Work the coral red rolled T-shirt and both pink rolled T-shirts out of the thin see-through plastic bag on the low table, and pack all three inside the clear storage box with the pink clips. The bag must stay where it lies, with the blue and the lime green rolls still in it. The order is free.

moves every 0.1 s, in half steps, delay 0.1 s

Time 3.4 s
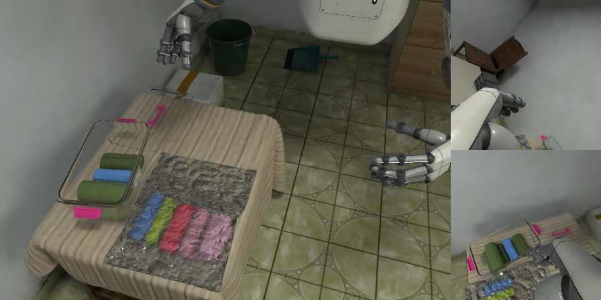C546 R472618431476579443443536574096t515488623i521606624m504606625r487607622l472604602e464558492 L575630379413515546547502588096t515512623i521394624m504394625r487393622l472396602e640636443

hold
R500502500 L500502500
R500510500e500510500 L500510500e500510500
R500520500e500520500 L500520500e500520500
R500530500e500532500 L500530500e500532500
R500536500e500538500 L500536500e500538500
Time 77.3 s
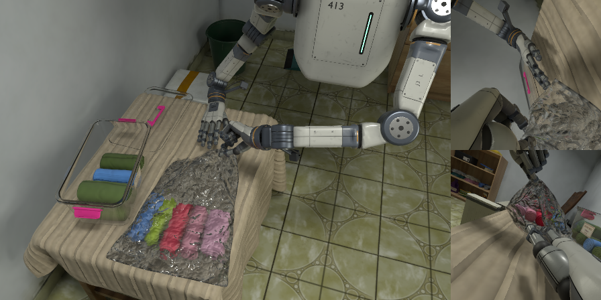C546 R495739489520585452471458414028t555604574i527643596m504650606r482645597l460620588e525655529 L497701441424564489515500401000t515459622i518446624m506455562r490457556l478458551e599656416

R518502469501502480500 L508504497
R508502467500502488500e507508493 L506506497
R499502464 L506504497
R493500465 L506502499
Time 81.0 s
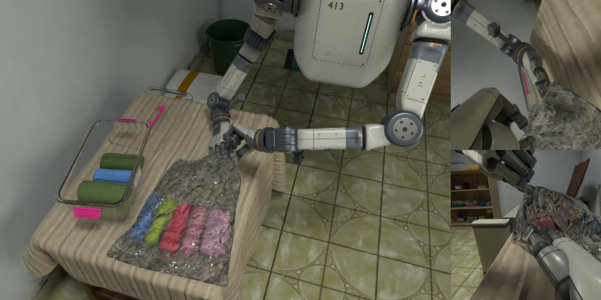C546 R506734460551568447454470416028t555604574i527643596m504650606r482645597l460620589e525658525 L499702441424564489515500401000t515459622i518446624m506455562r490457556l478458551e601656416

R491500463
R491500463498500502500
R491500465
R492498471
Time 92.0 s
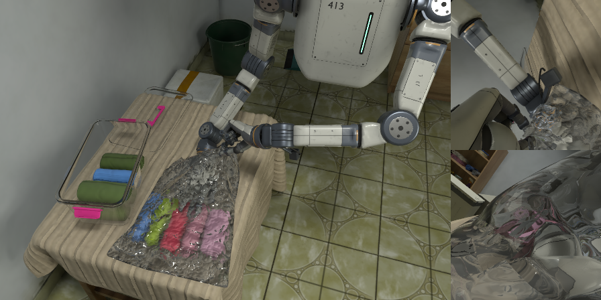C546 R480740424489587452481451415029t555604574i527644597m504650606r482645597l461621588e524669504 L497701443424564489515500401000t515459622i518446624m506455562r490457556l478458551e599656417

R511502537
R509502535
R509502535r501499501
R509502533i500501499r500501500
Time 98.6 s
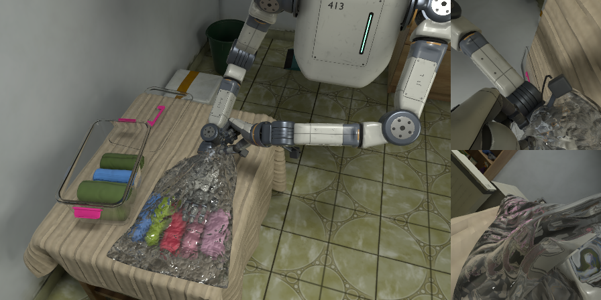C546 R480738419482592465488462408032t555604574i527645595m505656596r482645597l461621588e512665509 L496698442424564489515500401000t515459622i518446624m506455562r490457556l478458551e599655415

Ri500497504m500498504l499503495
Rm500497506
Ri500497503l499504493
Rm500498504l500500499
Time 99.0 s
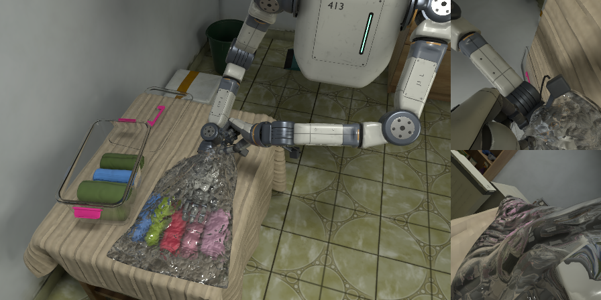C546 R480738419482592465488463408031t555604574i527644596m505655599r482645597l460622587e511665509 L496698442424564489515500401000t515459622i518446624m506455562r490457556l478458551e599655415

Rt501500500i500497503
R500504502m500497503l500499501
Rl500503496
Rt501499500m500497503
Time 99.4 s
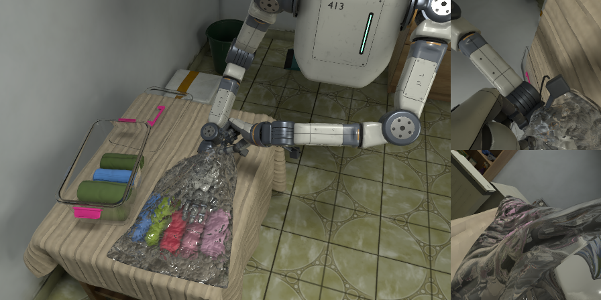C546 R480738419482592465488463408030t556604574i527643597m504654601r482645597l461620589e511665509 L496698442424564489515500401000t515459622i518446624m506455562r490457556l478458551e599655415

Rl499504494
R501506504504500499500l499502496
R501508504l500499500
hold
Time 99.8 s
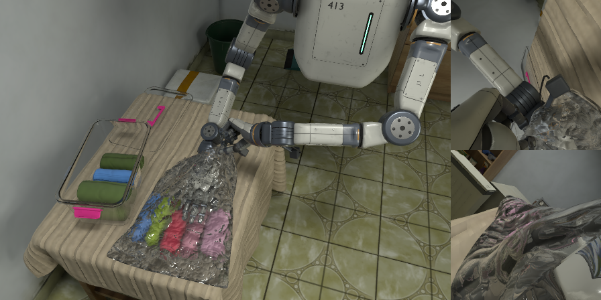C546 R480738419482592466488463408030t556603574i527643597m504654601r482645597l460621587e510664509 L496698442424564489515500401000t515459622i518446624m506455562r490457556l478458551e599655415

R500508502i501498502l500502497
R501510504t499500500l499504495
R501510506l499504494
R504508512t498500500l499503495
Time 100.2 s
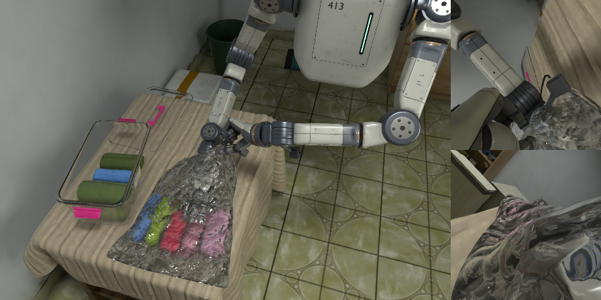C546 R480738420482592465488463408030t555604574i527643597m504654601r482645597l460621587e511665509 L496698442424564489515500401000t515459622i518446624m506455562r490457556l478458551e599655415

R504508516t497501501i500498502l500500499
R505508520m500497504l500499500
R505508522t500501500
R505510522t502500500l500503496
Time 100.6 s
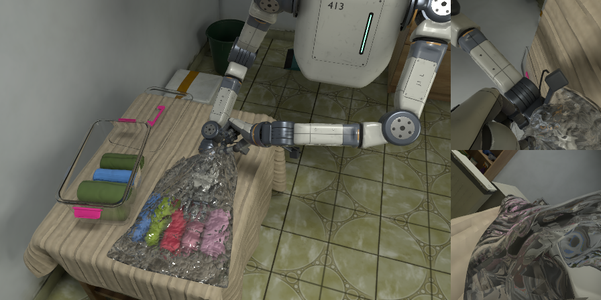C546 R481739422482592466488463408030t553604575i527644596m504655600r482645597l461620589e512665510 L496698441424564489515500401000t515459622i518446624m506455562r490457556l478458551e599655415

R505510520r500499501l499504494
R504508518m501496505l499504494
R504508516t501499500i499497504m502495505l499503494
Rr500499502l500500499
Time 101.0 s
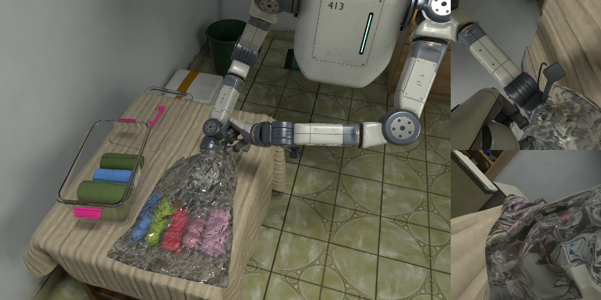C546 R481739425482592466488463408031t555604575i528644596m503654601r482645597l460622586e515664512 L496698442424564489515500401000t515459622i518446624m506455562r490457556l478458551e599655415

Rl500499500
Ri498497504
Rt500501500m503495505l500502497
Rr500498502l499503495
Ri499496504l499504494
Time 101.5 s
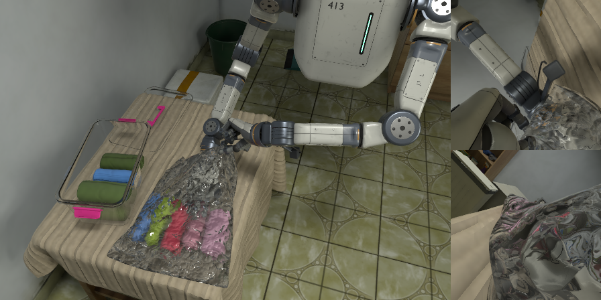C546 R482739425482592465488463408030t556604574i527644597m503653602r482645597l461620589e515664512 L496698442424564489515500401000t515459622i518446624m506455562r490457556l478458551e599655415

Ri499497503m503496505r500499501l499503496
Ri499497503r500499501l500502497
R501510506l500499501
R501512506r499498501
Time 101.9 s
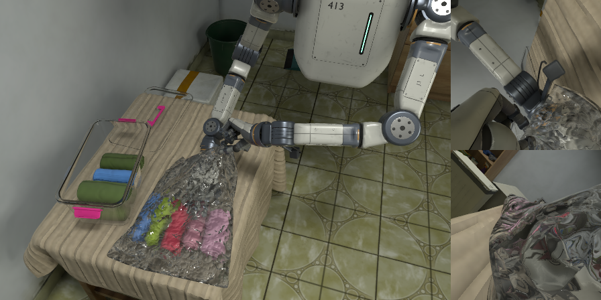C546 R482739425482592465488463408030t556604574i527644597m504653602r483645597l460621587e515664512 L496698442424564489515500401000t515459622i518446624m506455562r490457556l478458551e599655415

R501512504l500502497
R501514504l499504495
Rm503495505l499504494
R501512506l499503495
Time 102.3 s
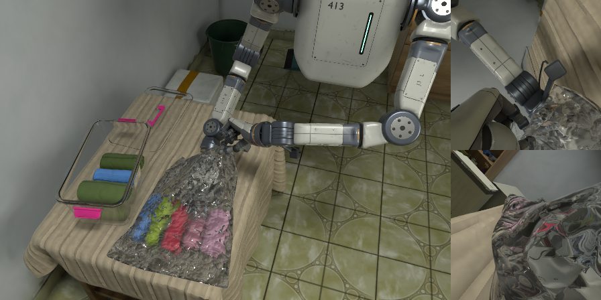C546 R482740425482592465488463408030t556604574i527644597m504654602r482645597l460621588e516665512 L496698442424564489515500401000t515459622i518446624m506455562r490457556l478458551e599655415

R501514506l500501498
Ri498496504r500498503l500501497
R501514508l500501497
Rl500501496
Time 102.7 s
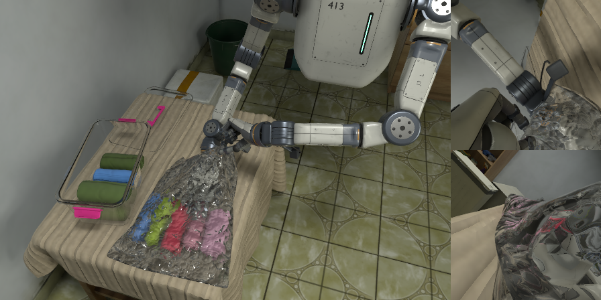C546 R482740425482592465488462408030t556604574i527644596m504654602r482645596l460621587e517665511 L496698442424564489515500401000t515459622i518446624m506455562r490457556l478458551e599655415

R502516512l500502494
R502516516i499496504r500497503l499504492
R502514518l500502499
R505514522r499497504l499502499
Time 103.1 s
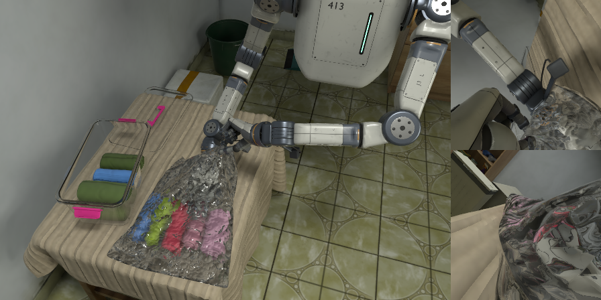C546 R482740426482592464488462408030t556604574i526644596m504654601r483645596l460625580e519665511 L496698442424564489515500401000t515459622i518446624m506455562r490457556l478458551e599655415

R505516524m504494507l500497505
R505514522i499496505
R503514520
R502516518m503492509
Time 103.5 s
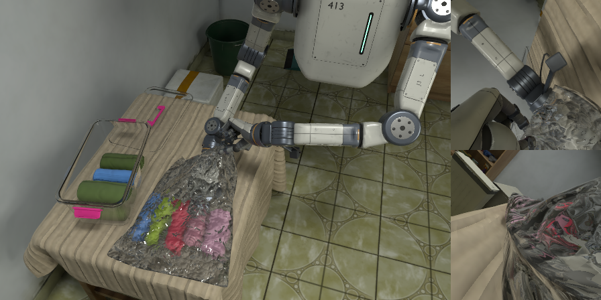C546 R483741428482592464488462408031t556604574i527644596m505655600r482645597l460623584e520665513 L496698442424564489515500401000t515459622i518446624m506455562r490457556l478458551e599655415

Rr499497503
Rm502491510
hold
Rm502490510
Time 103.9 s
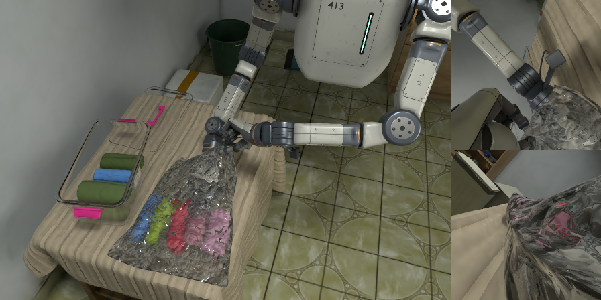C546 R483741429482592464488462408030t556604574i527643597m505654601r482645598l460623585e521665513 L496698442424564489515500401000t515459622i518446624m506455562r490457556l478458551e599655415

hold
Rm502490510
hold
hold
Rm502490510
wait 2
Rm502490510
R499512510r500498502
R499510510508502497500
R501508510i499496504
R501504510m502490510
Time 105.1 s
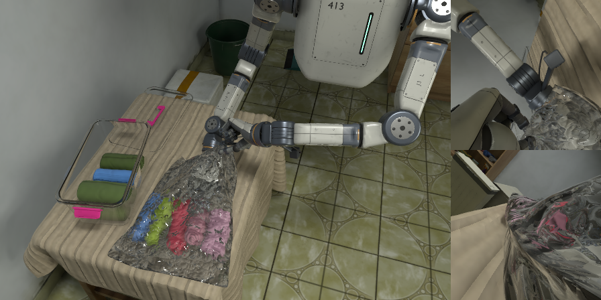C546 R483741430482592464488462408030t556604574i527643597m504653602r483645598l460623585e521665513 L496698442424564489515500401000t515459622i518446624m506455562r490457556l478458551e599655415

R501500510506502497500
R501500510
R501498508506502497500r499499501
R501498506506500497500
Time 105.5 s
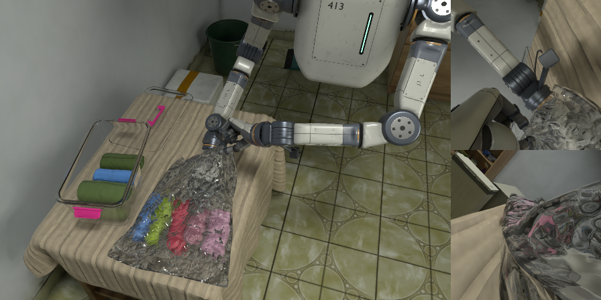C546 R483739431483592465486463408028t556604574i526641599m504651604r482643599l460623585e518663516 L496698442424564489515500401000t515459622i518446624m506455562r490457556l478458551e599655415

R500498502501498496500i500499501m502493507r499501499
R500500500497494494500m502494506
R497502496489492491500i500501499m502495504r500501498
R497504494484490490500i500502498m501496504
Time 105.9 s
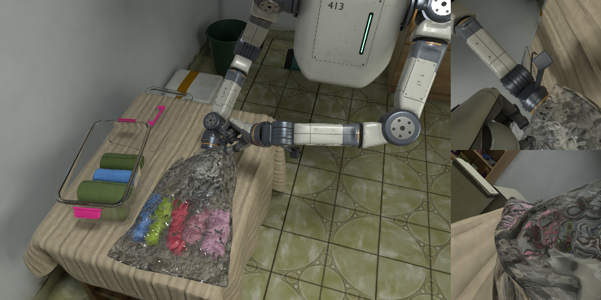C546 R483737430487592463488461409027t556604574i526640600m505650606r482644598l460623585e517663517 L496698441424564489515500401000t515459622i518446624m506455562r490457556l478458551e599655415

R499506492485490492500i500503497m501498502r501501499
R499504494489492495500
Rm501500500
hold
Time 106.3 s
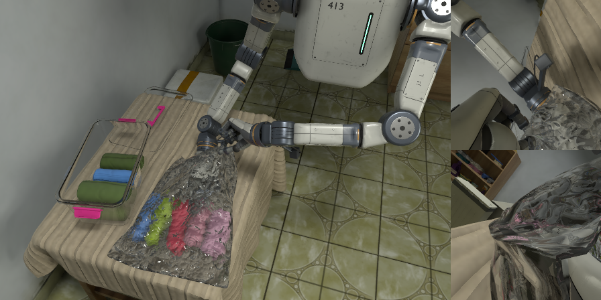C546 R483738428494588453491452412028t556604574i527643597m505649606r482645597l460623585e519665512 L496698441424564489515500401000t515459622i518446624m506455562r490457556l478458551e599655415

Rm500501499
Rm500501499
Rm500501498
Rm500501499
Rm499501499
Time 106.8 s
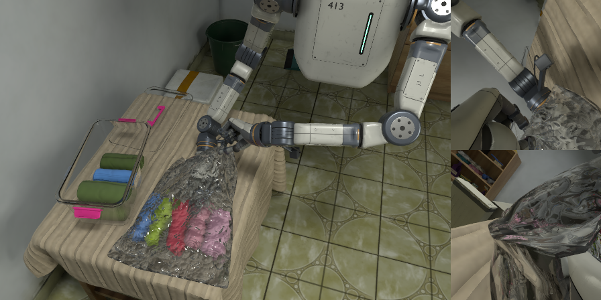C546 R483738429494588453491453412029t556604574i527643597m505652603r483645597l460623585e518665512 L496698441424564489515500401000t515459622i518446624m506455562r490457556l478458551e599655415

Rm499501499
hold
Rm500501499
hold
R500500498
R499498496498498498500
R501496492496496499500 L502500498
R500496486494494499500 L504500497
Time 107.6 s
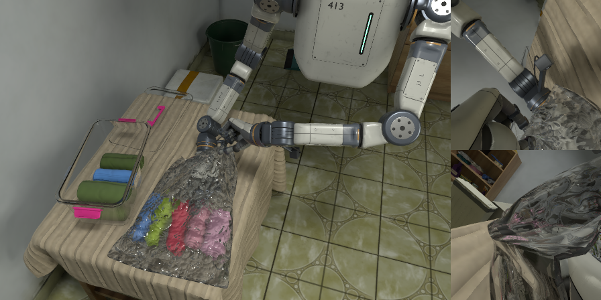C546 R483738428494588453492452412030t556604574i527643597m504654602r483645597l460623585e518665511 L496698441424564489515500401000t515459622i518446624m506455562r490457556l478458551e599655415

R499494478494494499500 L503498495
R498496472496494499500 L503498495
R500498470 L503498495
R498498468498498500500 L503500495
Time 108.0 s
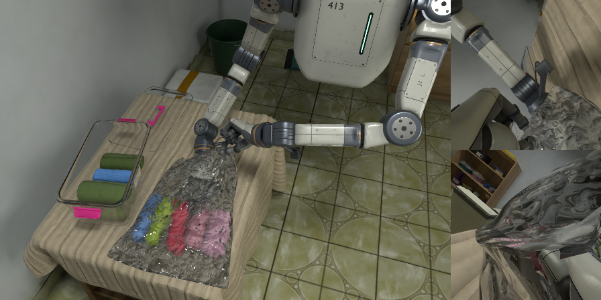C546 R483737424497586449495449414030t556604574i527643597m504654602r483645597l460623585e516666508 L497698441424564489515500401000t515459622i518446624m506455562r490457556l478458551e600655415

R498498468498498500500 L503498495
R499498466500498500500 L503498495
R499498466500498500500 L503498495
R497500466500498500500 L505500495
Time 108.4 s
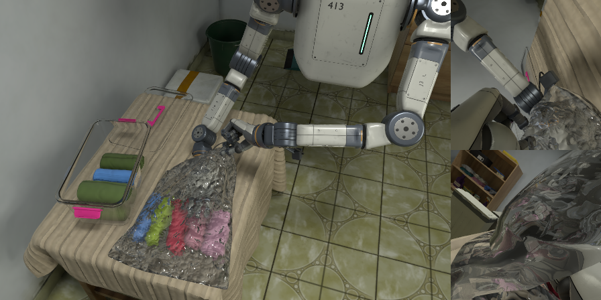C546 R483736416498586448496448414030t556604574i527643597m504654602r483645597l460623585e514668503 L498698440424564489515500401000t515459622i518446624m506455562r490457556l478458551e601655414

R498500468
R498498468500498500500 L502500498
R500498472
R499500480 L502500500
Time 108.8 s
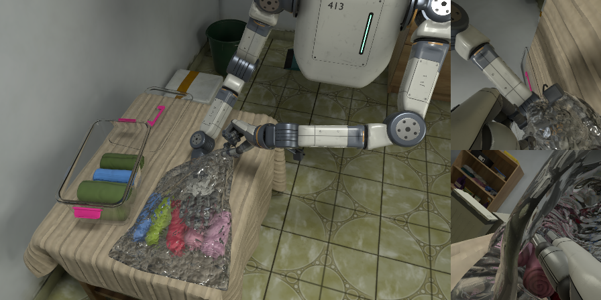C546 R483736409499586448498448415030t556604574i527643597m504654602r483645597l460623585e511668497 L498697439424564489515500401000t515459622i518446624m506455562r490457556l478458551e601655414

R500500488 L502500500
R499500494
hold
hold
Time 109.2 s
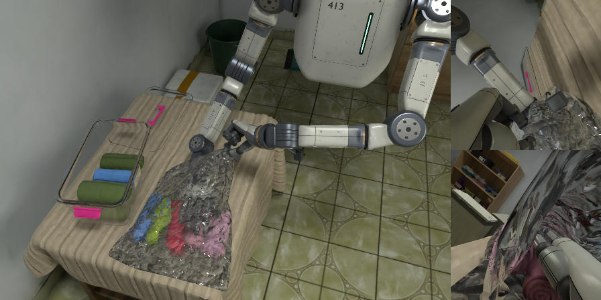C546 R483736406499586448498448414030t556604574i526643597m504654602r483645597l460623585e511669496 L499698439424564489515500401000t515459622i518446624m506455562r490457556l478458551e602655414

R500500500
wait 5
R499500496 L502500498
R499500490 L503500495
R500500484500498502500 L505500493
R499500480502498502500 L505500491
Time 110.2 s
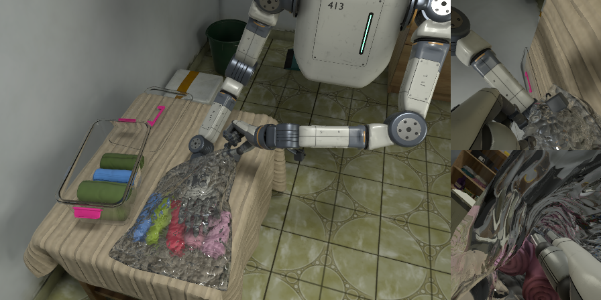C546 R482736405499586448498448415030t556604574i526643597m504654602r483645597l460623585e511669495 L499698438424564489515500401000t515459622i518446624m506455562r490457556l478458551e602655414

R498500474 L507500491
R498500472 L509502489
R498502474500498502500 L509502489
R498502474 L507502489
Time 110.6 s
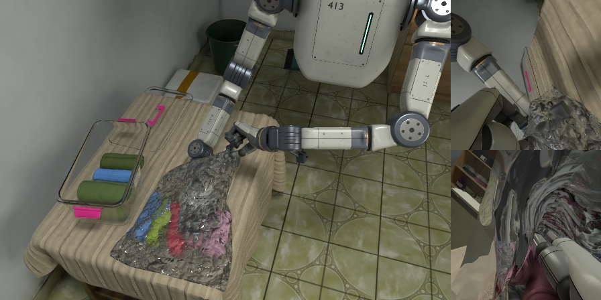C546 R482736400499586449499449414030t556604574i526643597m504654602r483645597l460623585e509669491 L500698436424564489515500401000t515459622i518446624m506455562r490457556l478458551e603655413

R498500472502498502500 L507500491
R498500472 L509500489
R496500474 L507500489
R499502476 L507502489
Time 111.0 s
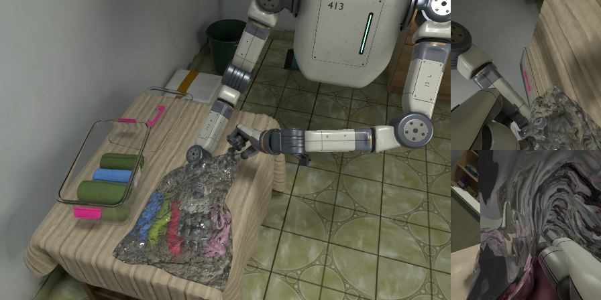C546 R482737394498586450500450414030t556604574i526643597m504654602r483645597l460623585e508669485 L502698434424564489515500401000t515459622i518446624m506455562r490457556l478458551e605655412

R500500482 L505502493
R500500488502500502500 L503500495
hold
R500500498500500500500
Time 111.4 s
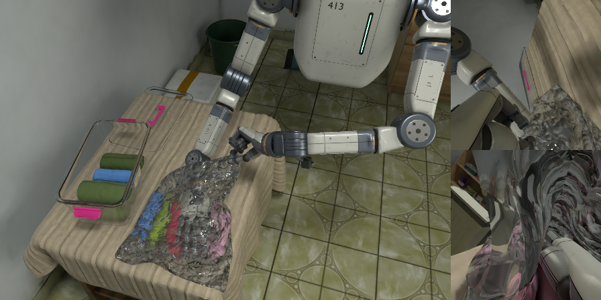C546 R482737390498587450501450413030t556604574i526643597m504653602r483645597l460623585e507669481 L503698433424564489515500401000t515459622i518446624m506455562r490457556l478458551e606655412

hold
hold
hold
hold
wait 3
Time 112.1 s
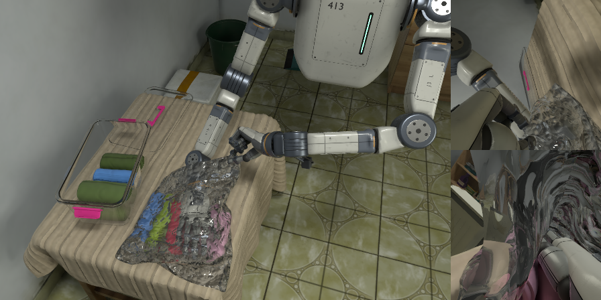C546 R482737390498587450500450413030t556604574i526643597m504654602r483645597l460623585e507669481 L503698432424564489515500401000t515459622i518446624m506455562r490457556l478458551e606654412

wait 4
Rt501499500i500493506m500496504r500499501
Rt504497502i498470516m500479514r501489509l501497504
Rt505495503i497454511m500456516r502467517l503482512
Rt506494505i498454499m500444505r503451510l506465511
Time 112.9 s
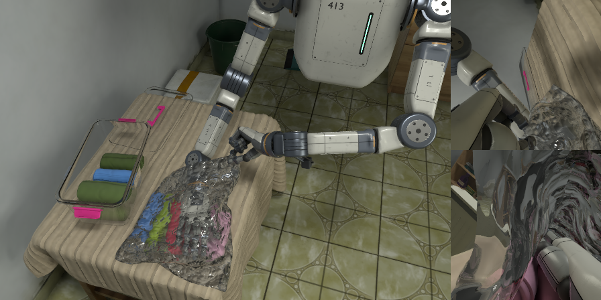C546 R482737390498587450500450413021t557603575i526632606m504646608r483642600l460622586e507669481 L503698432424564489515500401000t515459622i518446624m506455562r490457556l478458551e606655412

Rt506495503i499469495m500459497r503453498l507454502
Rt504496502m500479495r502470494l505466494
Ri499489497m500492497r501487497l502479492
Rt501498501i500491497m500495497r500493498l501489494
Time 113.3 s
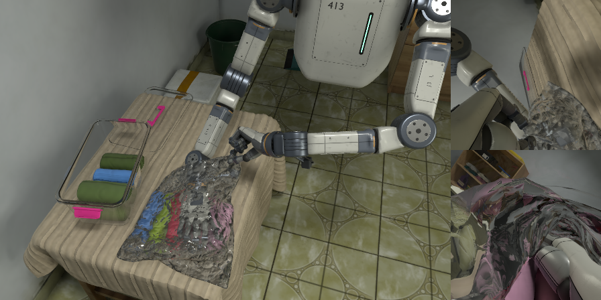C546 R482736390498587450501450413000t564596579i523585607m504588613r487583607l468573593e507668481 L503698433424564489515500401000t515459622i518446624m506455562r490457556l478458551e606654412

Ri500492497l501493496
hold
Rl500498500
Rl500500501
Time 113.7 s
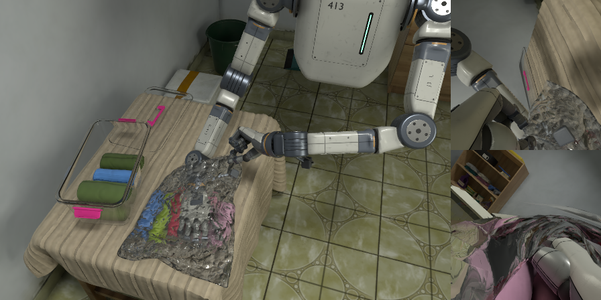C546 R482736390498587450501450413000t565595580i523579604m504584611r487578606l469565588e507668481 L503698432424564489515500401000t515459622i518446624m506455562r490457556l478458551e606655412

Ri500498500l500501501
Rl500502501
Rt500501500i500499500l500502501
Ri500499500
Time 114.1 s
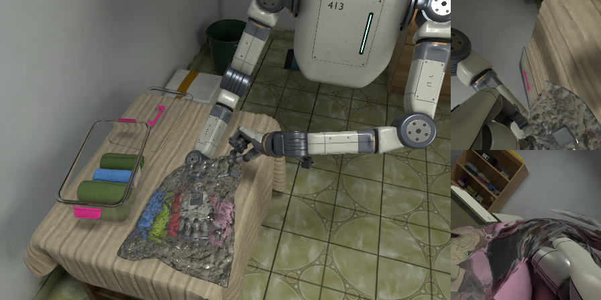C546 R482736390498587450501450413000t565595580i523578604m504584611r487578606l469566589e507668481 L503698432424564489515500401000t515459622i518446624m506455562r490457556l478458551e606655412

Rl499502501
Ri500499500
Rt499500500i500500501l499501501
hold
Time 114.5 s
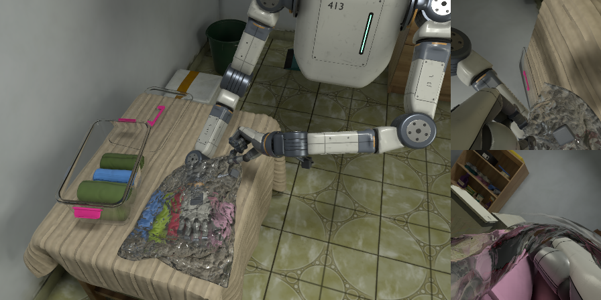C546 R482737390498587450500450413000t564596579i523580605m504584611r487578606l468569591e507669481 L503698432424564489515500401000t515459622i518446624m506455562r490457556l478458551e606655412

hold
Ri500499499
hold
hold
hold
Rt500499501
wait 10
R502500500
R502498502502500500500t501500500
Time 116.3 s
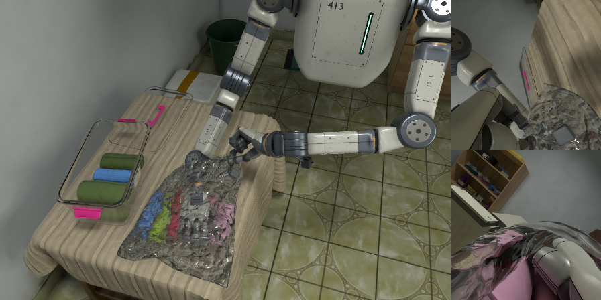C546 R482737390498587450500450413000t564595580i523581605m504584611r487578606l468569591e507669481 L503698432424564489515500401000t515459622i518446624m506455562r490457556l478458551e606655412

R504494501504502499500e504502512 L498500500
R506492503504504501500 L496498501
R507494509504504501500l501500500 L496496501
R510496515502504500500t499500500i500499500
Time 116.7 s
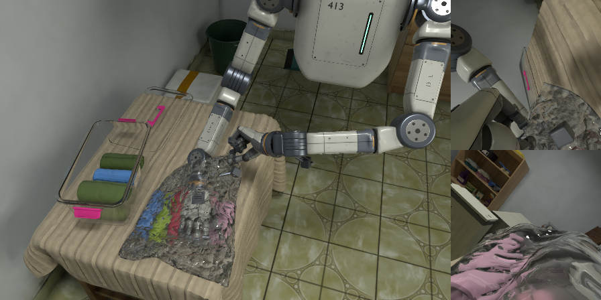C546 R483736391497588453499453412000t565595580i523580605m504584611r487578606l468569591e508669483 L502698433424564489515500401000t515459622i518446624m506455562r490457556l478458551e605654412

R509496519500504500500 L496498501
R511498523500504500500 L496498501
R510498525500506500500 L496498501
R510500525 L496498501
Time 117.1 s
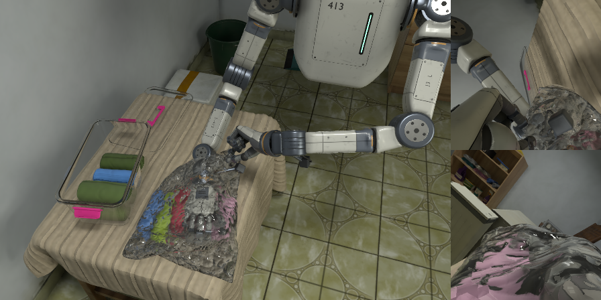C546 R485735395496589454496454412000t564595580i523580605m504584611r487578606l469569591e508669489 L502697433424564489515500401000t515459622i518446624m506455562r490457556l478458551e605654412

R509500523500504500500 L496496501
R509500521500504500500
R506500517500504500500 L498498500
R504500512l499499499
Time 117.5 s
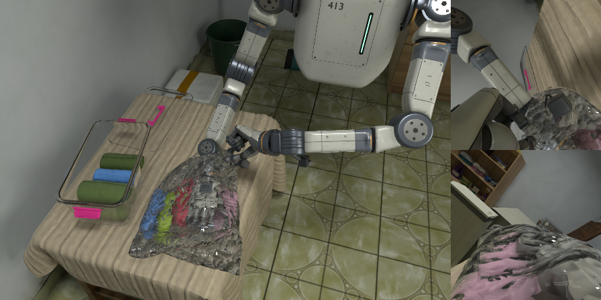C546 R486735400495589454493454412000t564595580i523580605m504584611r487578606l469569591e511669495 L501697433424564489515500401000t515459622i518446624m506455562r490457556l478458551e604654412

Ri500499501 L498500500
hold
Ri500499500
hold
R500500502l501499500
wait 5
Ri500500499
hold
hold
hold
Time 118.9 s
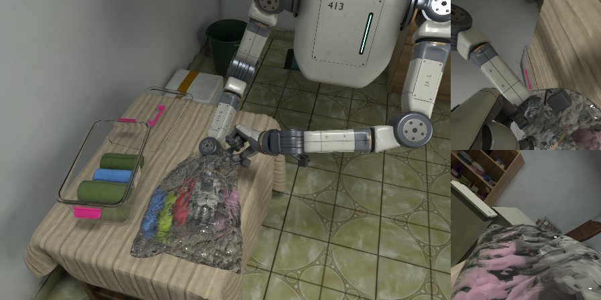C546 R487735401494589454493454412000t564595580i523581604m504584611r487578606l469568591e511669496 L501697433424564489515500401000t514460622i516446624m506455562r490457556l478458551e604654412

Lt502487495i501513495
Lt502488495i501512495
Lt502489496i501511496m500500501
Rl499500500 Lt502495498i501505498m500501504r500502503l500501501
Lt501504501i499497501m500503506r500502507l501502506
Lt501508502i499493502m500501509r500502506
Lt501509502i499492502m500500507
Ri501499500l501500500 Lt500505501i499495501r500500502l500500502
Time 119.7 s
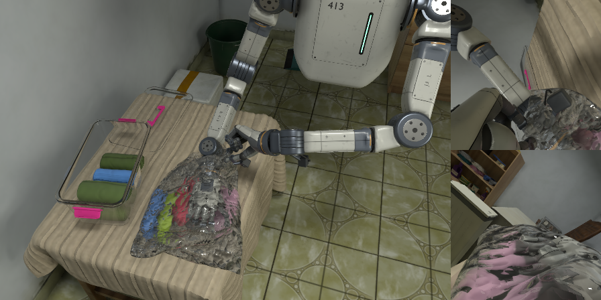C546 R487735401494589454493454412000t564595580i523581604m504584611r487578606l468569591e511669496 L501697433424564489515500401000t515463623i516443625m507457569r490459562l479460556e604654412

Li500499500m500500502r500500502l500500502
Ri500499501 Lm500500502r500500502
Lt500503500i500497499r500500502l500500502
hold
Lt500503500i499497500r500501501
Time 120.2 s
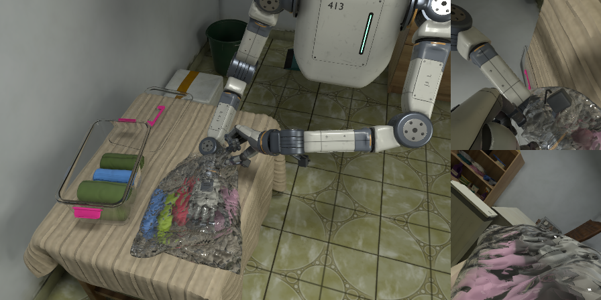C546 R487735401494589454493454412000t564595580i523580605m504584611r487578606l469569591e512669496 L501697433424564489515500401007t515469624i516437625m507457575r490459565l478460559e604654412

Lr500501501l501501500
Ri500499499 Lt500504500i500496500
hold
Li500497500
